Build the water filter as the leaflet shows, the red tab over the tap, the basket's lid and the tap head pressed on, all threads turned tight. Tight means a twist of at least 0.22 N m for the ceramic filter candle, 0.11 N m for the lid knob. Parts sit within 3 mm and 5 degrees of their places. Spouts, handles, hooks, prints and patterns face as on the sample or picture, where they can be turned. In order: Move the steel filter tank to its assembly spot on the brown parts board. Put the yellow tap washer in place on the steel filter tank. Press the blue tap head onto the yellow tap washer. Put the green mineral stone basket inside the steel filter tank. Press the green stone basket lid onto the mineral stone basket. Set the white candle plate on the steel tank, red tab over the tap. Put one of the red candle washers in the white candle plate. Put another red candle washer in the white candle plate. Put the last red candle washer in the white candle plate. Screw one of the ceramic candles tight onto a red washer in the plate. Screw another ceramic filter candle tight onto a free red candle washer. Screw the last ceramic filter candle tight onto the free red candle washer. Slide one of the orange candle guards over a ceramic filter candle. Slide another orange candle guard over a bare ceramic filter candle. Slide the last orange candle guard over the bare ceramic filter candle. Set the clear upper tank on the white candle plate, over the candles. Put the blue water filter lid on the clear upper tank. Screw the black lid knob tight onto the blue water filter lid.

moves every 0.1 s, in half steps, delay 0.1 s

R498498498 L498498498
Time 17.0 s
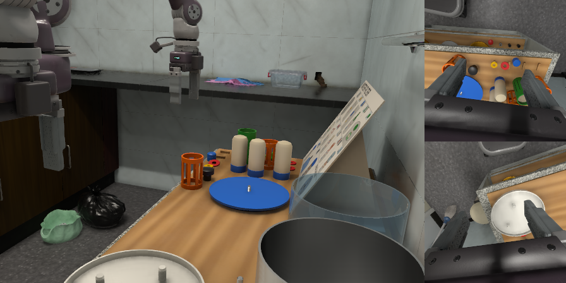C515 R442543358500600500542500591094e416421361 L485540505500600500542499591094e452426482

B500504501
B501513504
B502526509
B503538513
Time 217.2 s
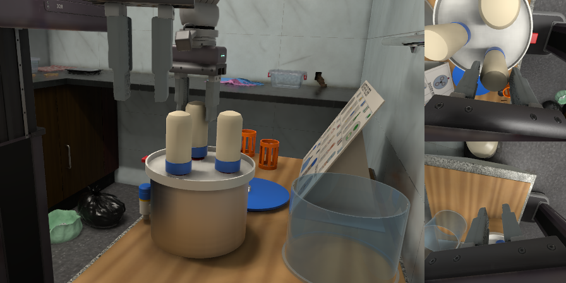C515 R484513337500600500400500497026e448407371 L495534421500600499406501535051e472419452

L498498502500466500500
L498498502
hold
L498498502500500500488
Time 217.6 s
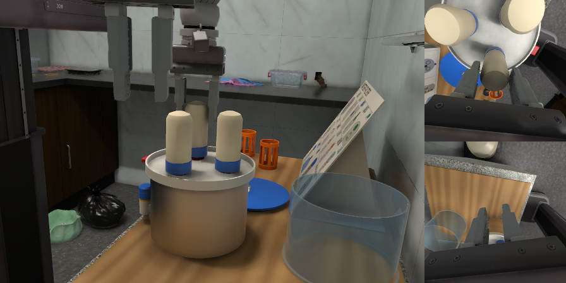C515 R484513337500600500400500497026e448407371 L496534421500600500401500513051e472419452

hold
hold
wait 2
L498498504500502500494
hold
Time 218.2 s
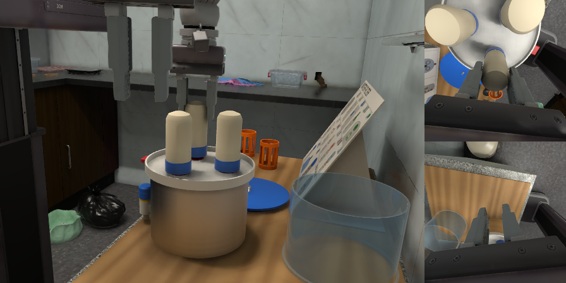C515 R484513337500600500400500497026e448407371 L496534421500600500401500513043e472419452

hold
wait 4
L498498506
hold
hold
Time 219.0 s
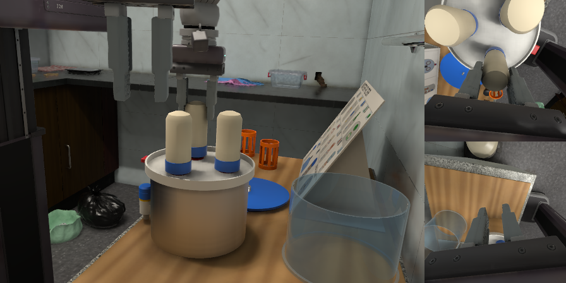C515 R484513337500600500400500497026e448407372 L495534422500600500401500514043e472419452

hold
L500506502500514500500
L500512502500534500500
L500514502500566500500
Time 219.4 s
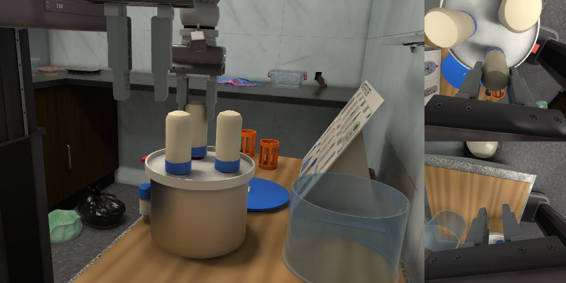C515 R484512337501600500400501497026e448407372 L495534422500600500402500521043e472419452

L500514502498592500500
L500514502498604500500
L500514502500608500500
L500514502500608498500
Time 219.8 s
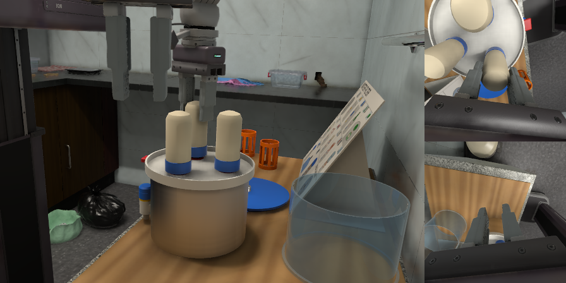C515 R484513337501600500400501497026e448407371 L495535422500600500436500577043e472419452

L500514502500608498500
L500512502500608500500
L500512502500608500500
L500512502500606500500
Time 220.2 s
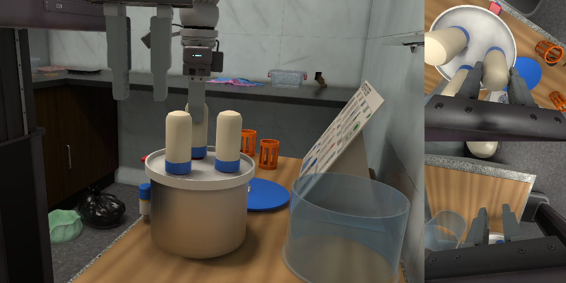C515 R484513337501600500400501497026e448407371 L495535422500600500501500600043e472419452

L500512502500606500500
L500512502500608500500
L500512502500608500500
L500512502500608500500
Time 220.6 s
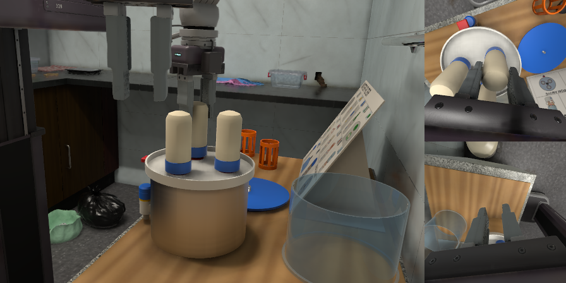C515 R484513337501600500400501497026e448407371 L495535422500600500578500563043e472419452

L500512502500608500500
L500512502500608500500
L498512502500606500500
L498512502500606500500
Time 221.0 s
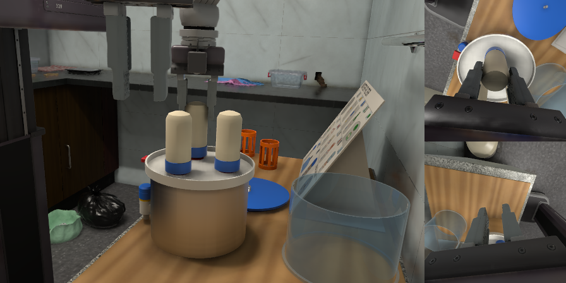C515 R484513337501600500400501497026e448407371 L496535422500600500599500489043e472419452

L498512502500608500500
L498512502500608500500
L498512502500608500500
L498512502500608500500
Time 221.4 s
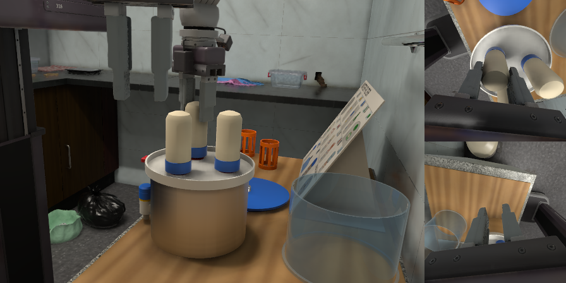C515 R484513337501600500400500497026e448407371 L496535422500600500562499422043e472419452

L498512502500608500500
L498512502500606500500
L498510502500606500500
L498510502500604500500
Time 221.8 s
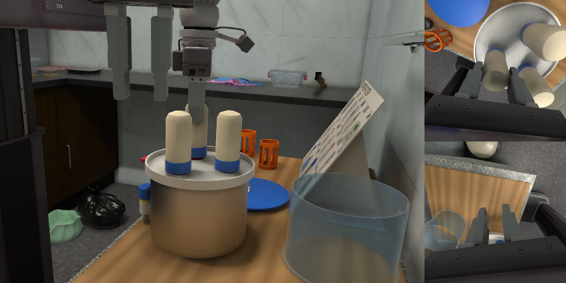C515 R484513337501600500400500497026e448407371 L496535422501600500488500401043e472419452

L498510502500594500500
L498510502500560500500
L498510502500526500510
L498510502500508500508
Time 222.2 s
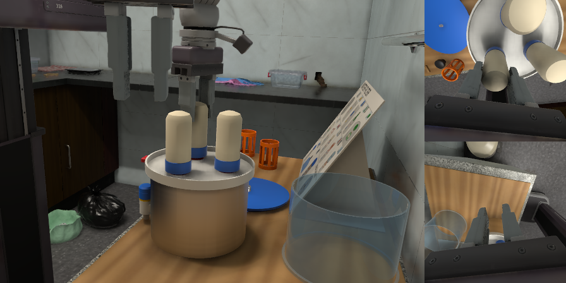C515 R484513337500600500400500497026e448407371 L496535422501600500438500421049e472419452

L500504502498500500500
L498492504498484500500
L496486504500466500500
L496488504500434500500
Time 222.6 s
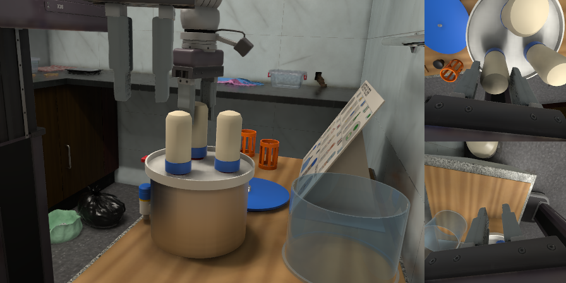C515 R484513337500600500400500497026e448407372 L496536422500600499443499418051e472420452

L498494502500406500500
L500500502500392500500
L500500500500390500500
L500498502500390500500
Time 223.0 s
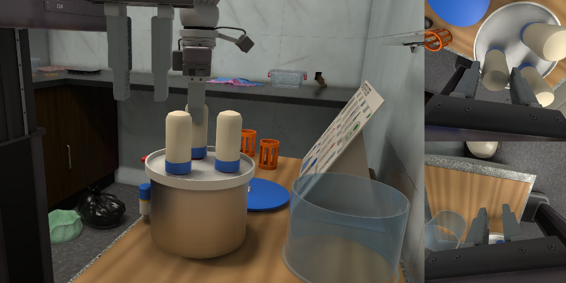C515 R484513337500600500400500497026e448407371 L496535422500600499509499400051e472419452

L498498502500390500500
L498498504500390500500
L498498502500390500500
L498500502500390500500
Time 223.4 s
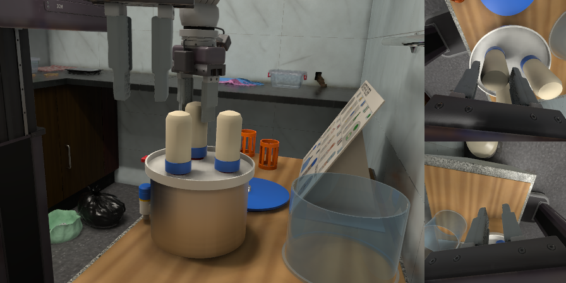C515 R484513337500600500400500497026e448407371 L496535422501600499579499438051e472419452

L498500502500390500500
L498498502500390500500
L500498502500390500500
L500498504500390500500
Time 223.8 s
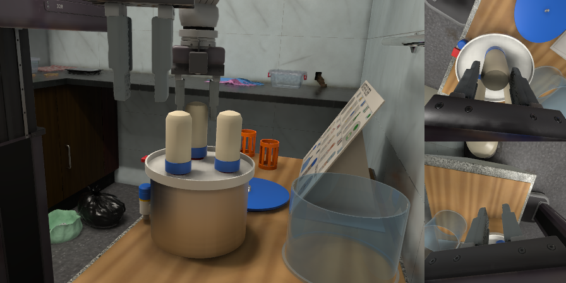C515 R484513337500600500400500497026e448407371 L495535421501600500600499505051e472419452

L498498504498390500500
L498498502498390500500
L498500502500390502500
L498500502500390502500
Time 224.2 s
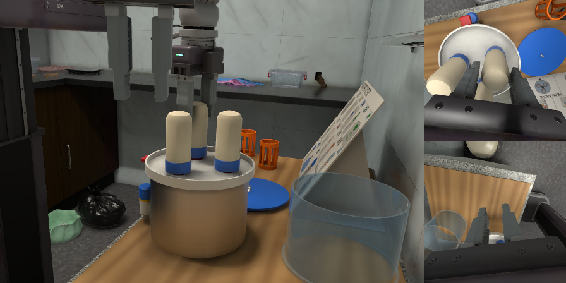C515 R484513337500600500400500497026e448407371 L496535421501600499556500583051e472419452

L498498502500390500500
L498498504500390500500
L498498504500390500500
L498498502500390500500
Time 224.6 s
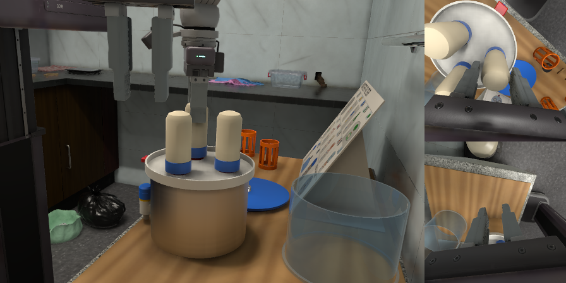C515 R484513337500600500400500497026e448407371 L496535422500600500478500598051e472419452

L498498502500390500500
L500498502500390500500
L500498502500394498500
L498498502500412498500
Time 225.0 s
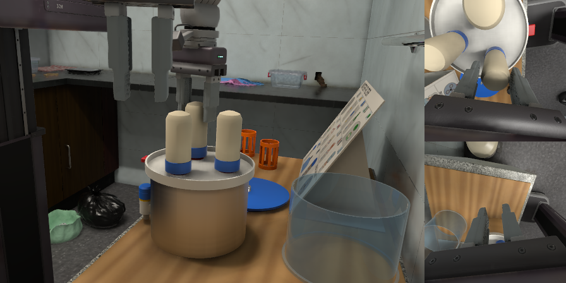C515 R484513337500600500400500497026e448407371 L496535422500600500419500559051e472419452

L498498502498436500500
L498498502498466500500
hold
hold
